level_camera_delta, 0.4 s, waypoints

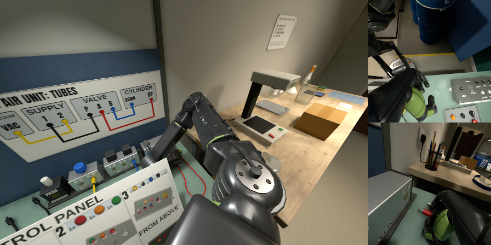R -59 574 437, -5 91 42, 85 -18 50, 14, tips 17 27 107, 18 67 108, 6 43 74, -10 40 66, -21 39 60. L -479 224 -127, -69 73 -1, -60 -56 57, 12, tips 18 -28 106, 17 -66 108, 7 -44 74, -10 -40 66, -21 -39 60. Base. Head -56 36. Camera 576, 0 59 80, 100 0 0

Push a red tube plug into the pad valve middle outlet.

R500502498500500500501t500500500i500501500m500500500r500500500l500500500 L500500500499501499501t499501500i500500500m500500499r500499500l500500500 B500500500 E501500
